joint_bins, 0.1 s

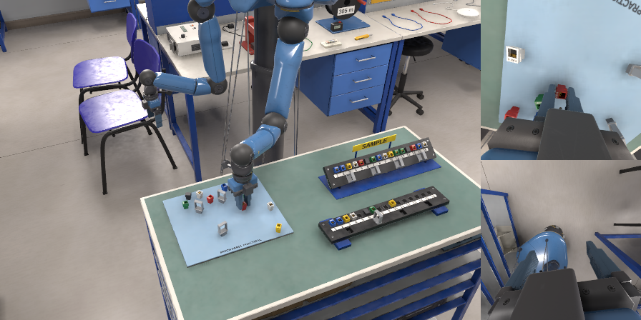R joints 44 -13 124 0 -111 -19, 271 -400 -7, 0 0 -100, -42 -91 0, 94. L joints 10 24 87 0 -111 56, 562 300 37, 0 0 -100, 91 -42 0, 23. Torso joints 697. Base. Camera 1506 953 1148, -64 -45 -62, -56 83 -3

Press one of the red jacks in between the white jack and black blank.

128 128 128 128 128 128 255 128 128 128 128 128 128 0 128 128 128 128
